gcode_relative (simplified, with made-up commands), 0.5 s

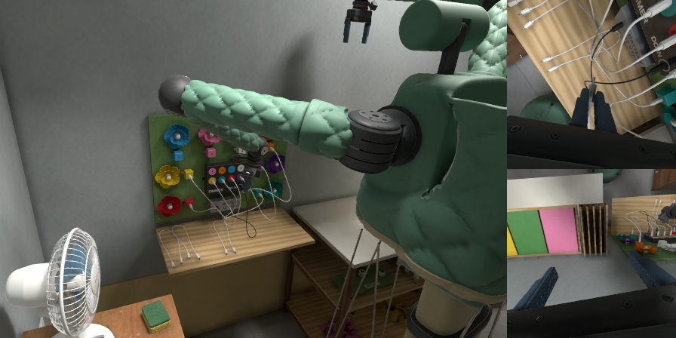R 660 -338 883, 0 0 -100, 0 100 0, 110. L 720 153 248, 16 11 -98, 62 -79 1, 10. Base. Camera -402 910 906, 76 -53 -38, -56 -83 5

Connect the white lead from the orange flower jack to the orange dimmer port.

T1 G91 G1 X-0.2 Y-0.4 Z0.1
T2 G91 G1 X71.6 Y35.8 Z36.3 A10.5 B-14.0 C-34.0 S0.2
